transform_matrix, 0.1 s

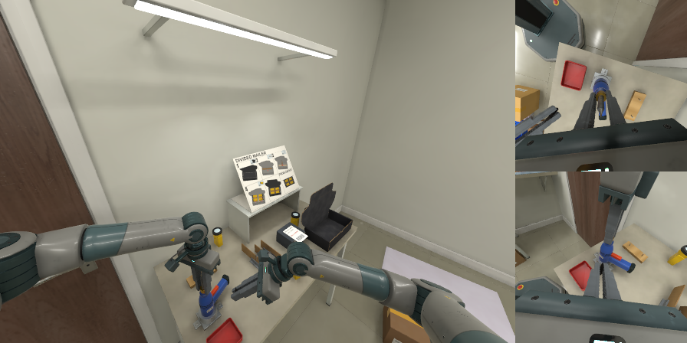R 529 -72 966, 26 69 -68, 94 -35 0, 7. L 587 31 960, 0 0 -100, 63 78 0, 24. Base. Camera 145 -28 1567, 88 -27 -39, -29 -96 0
right matrix: 0.239 0.935 0.262 0.529 0.634 -0.355 0.688 -0.072 0.736 0.002 -0.677 0.966; gripper: 0.007
left matrix: -0.776 0.631 -0.003 0.587 0.631 0.776 0.005 0.031 0.006 0.002 -1.000 0.960; gripper: 0.024
base: 0.000 0.000 0.000

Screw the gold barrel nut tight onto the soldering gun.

right matrix: 0.239 0.935 0.262 0.529 0.634 -0.355 0.687 -0.072 0.736 0.002 -0.677 0.966; gripper: 0.000
left matrix: -0.781 0.625 -0.004 0.586 0.625 0.781 0.006 0.031 0.007 0.002 -1.000 0.960; gripper: 0.034
